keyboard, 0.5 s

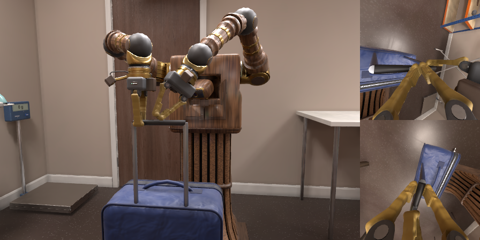R -115 92 734, -1 100 -4, 15 4 99, 14. L -60 72 724, -57 79 -23, -73 -61 -29, 0. Camera 947, 0 12 99, 100 1 0

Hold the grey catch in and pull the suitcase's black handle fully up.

R> r70 w1 x14 L> r69
